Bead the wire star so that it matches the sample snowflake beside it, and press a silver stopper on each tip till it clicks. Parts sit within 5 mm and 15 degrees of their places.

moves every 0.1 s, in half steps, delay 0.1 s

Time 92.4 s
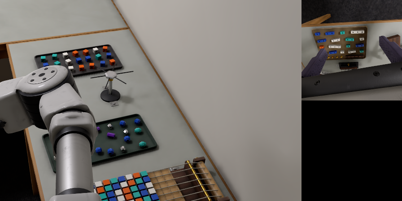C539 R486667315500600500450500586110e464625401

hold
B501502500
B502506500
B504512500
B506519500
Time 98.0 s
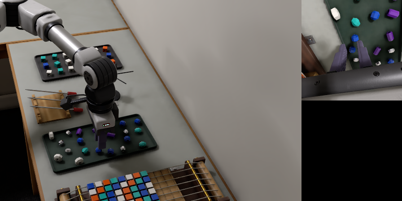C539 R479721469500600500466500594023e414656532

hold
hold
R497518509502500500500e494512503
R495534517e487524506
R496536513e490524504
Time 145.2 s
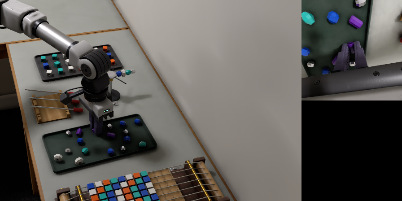C539 R474731492500600499441500580012e398661539

hold
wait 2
R500484500
R501462504502500502500
R503436518502494502500
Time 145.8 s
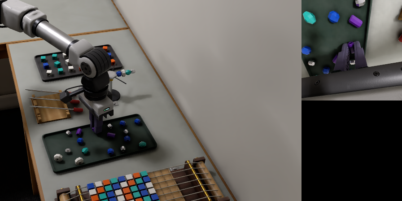C539 R474729492500600500441500580012e398660539

R506418534500488500500e487462506
R508416558498478500500
R511426577500470500500
R515446593500464500500
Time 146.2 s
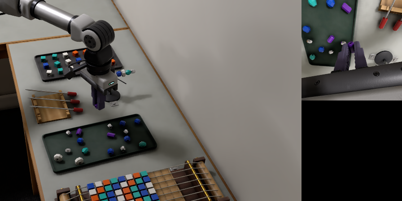C539 R476712502500600500431500572012e396652541

R517468603500462500500
R516486609500460500500
R516496611502460500500
R518500610502460500500
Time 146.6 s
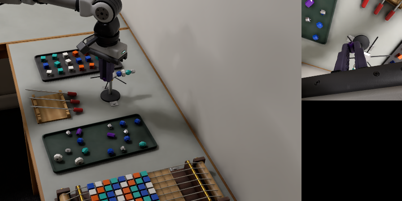C539 R480705524500600499413500549012e392648542

R518500609502462500500
R517502605500468500500
R516504595500474500500
R511518569502482500500
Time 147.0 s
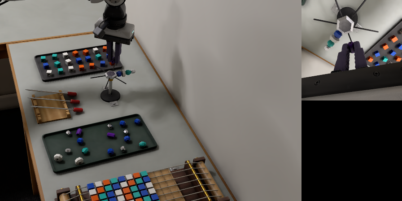C539 R484706550499600499403499523012e395648541

R507530541502490500500
R505534517
R503528504
R500516500
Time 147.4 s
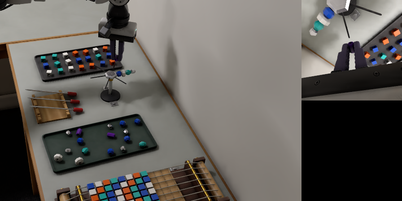C539 R486712555499600500402499518012e397651540

R500506500
hold
hold
R499500494
R500498490500498498500
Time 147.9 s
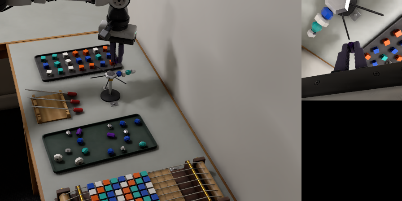C539 R485713555499600500402499518012e397652540

R500498488
R498498486
R497500482
R496500476
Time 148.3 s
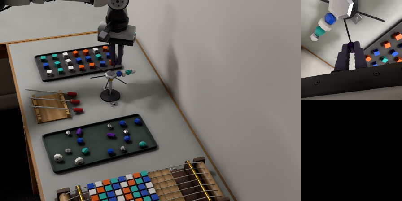C539 R485712553500600500402500517012e396652541

R495500470
R495500468
R495500470e494508503
R496500476500500500510
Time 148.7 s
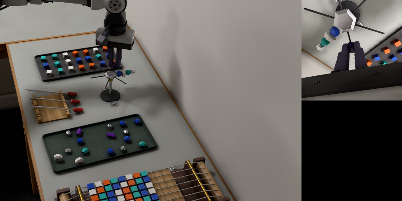C539 R484712547500600500402500517012e394651541

R497500484500500500506
hold
hold
hold
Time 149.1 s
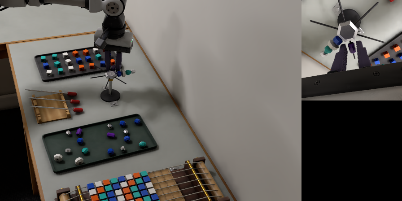C539 R483712543500600500402500517018e393652541

hold
hold
hold
hold
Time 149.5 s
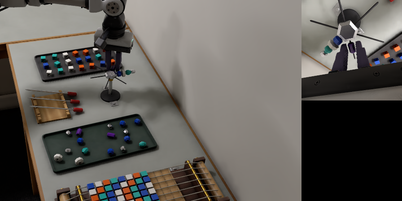C539 R484712543500600500402500517018e393652541

R500486500
R502472498
R508466485500494500500
R517472467500484500505
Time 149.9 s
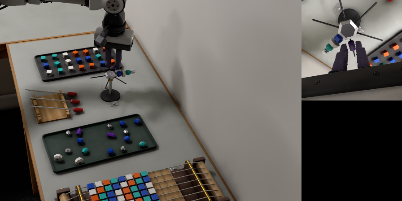C539 R484709543500600500402500517018e393651541

R529484444500464500500
R540496424500448500500
R543500418500438500500
R542500420498434500500
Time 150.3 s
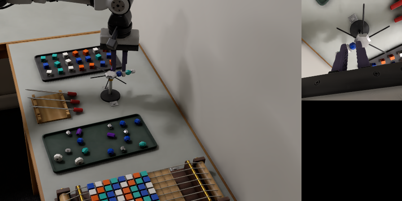C539 R489706532500600500400500493023e399648539

R540506422498434500500
R539518427500434500500
R534540436500434500500
R529560444500434500500
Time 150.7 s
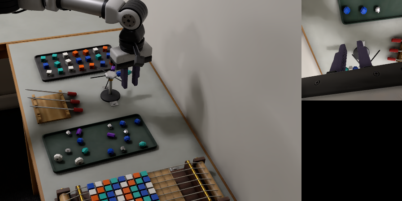C539 R499708513500600500419500441023e412649533

R523568458500442498500
R517564467500452498500
R511546478498468500500
R506530487498482500500
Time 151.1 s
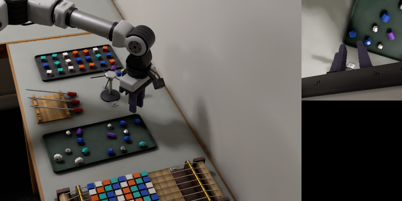C539 R503721505500600500446500416023e417655530

R503514495
hold
hold
hold
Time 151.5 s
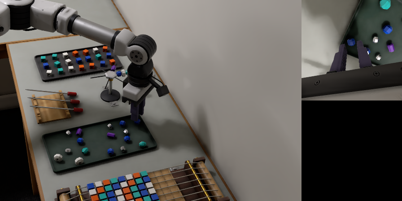C539 R504725503500600499454499411023e418657529

hold
hold
hold
hold
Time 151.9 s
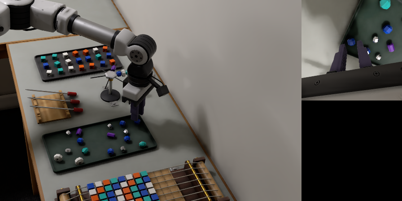C539 R504725503500600499453500412023e418657529

hold
hold
hold
hold
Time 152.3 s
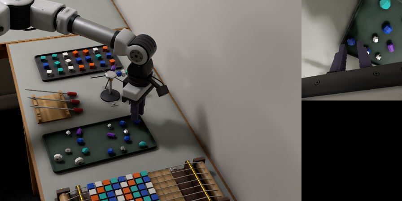C539 R504725503500600499453500412023e418657529

hold
hold
hold
hold
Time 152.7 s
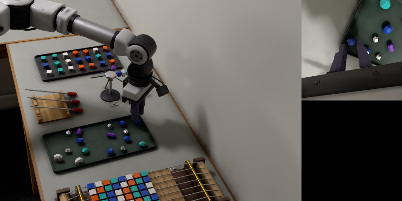C539 R504725503500600499453500412023e418657529

hold
R500510500502498500500
R498518502
R498520500
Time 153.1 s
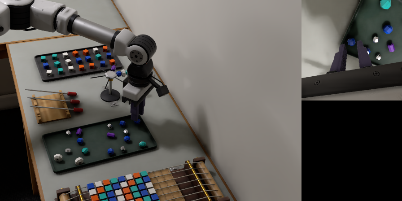C539 R504725503500600500454500411023e418657529

R500518500
R500512500
R500506500
hold
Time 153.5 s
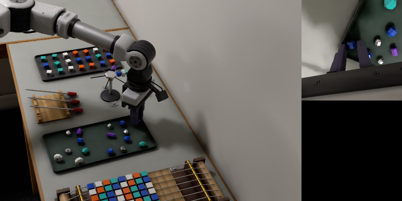C539 R504729503500600500454500411023e418659529

R500502500500500500477
hold
hold
hold
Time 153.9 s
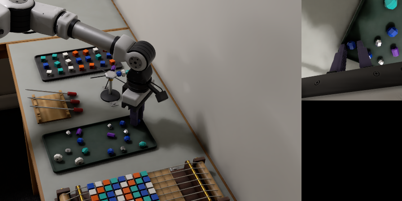C539 R504730503500600500454500411023e418659529

hold
hold
hold
hold
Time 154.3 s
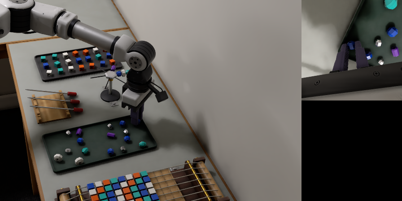C539 R504730503500600500454500411016e418659529

hold
hold
R500486500
R500466502e496492503
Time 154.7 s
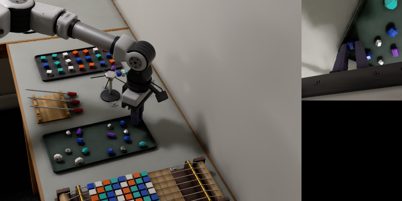C539 R504730503500600500454500411016e418659529

R496438511500510500500
R490420524500524500500
R483414543500540500500
R478424560500554500500
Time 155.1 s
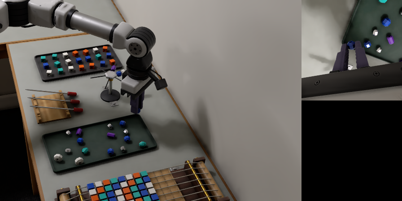C539 R503718506500600500447501415016e416654531

R474446575500562500500
R469468584500566502500
R466486589500566502500
R466494591500566500500
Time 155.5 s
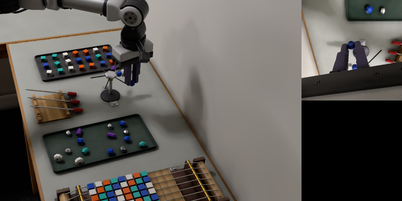C539 R497705521500600500415500447016e408648535

R467500593500566500500
R467502595500564500500
R468502588502558500500
R470504578502546500500
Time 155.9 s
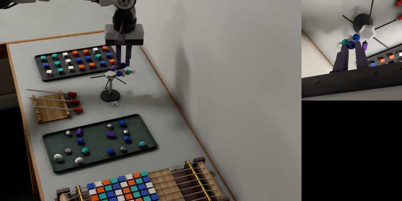C539 R489705544500600499400500498016e398648540

R479516556502530500500
R489530532500514500500
R494534515
R499528504500502500500
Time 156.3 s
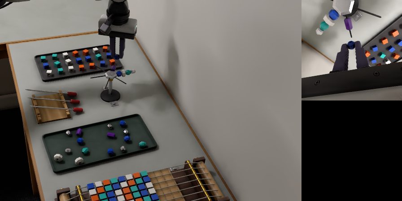C539 R486708554500600499401501517016e396650540

R500514500
hold
hold
R500500500
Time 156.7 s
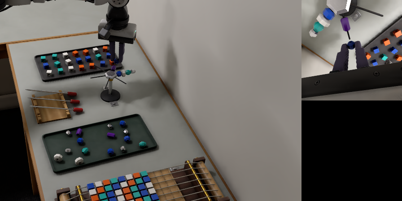C539 R486712555500600499402500518016e396652540

hold
hold
hold
hold
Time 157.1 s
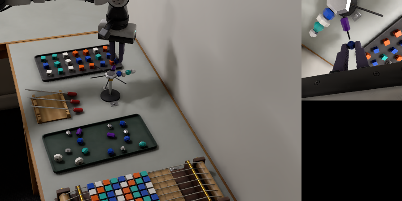C539 R486712555500600499402501518016e396652540

hold
hold
hold
hold
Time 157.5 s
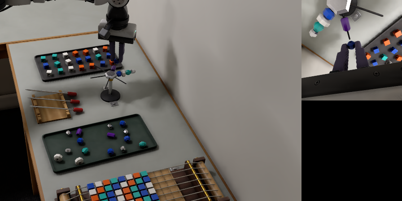C539 R486712555500600499402501518016e396652540

hold
hold
hold
hold
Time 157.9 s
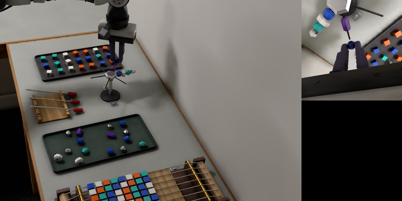C539 R486712555500600499402501518016e396652540

hold
hold
hold
R499500496500498502500
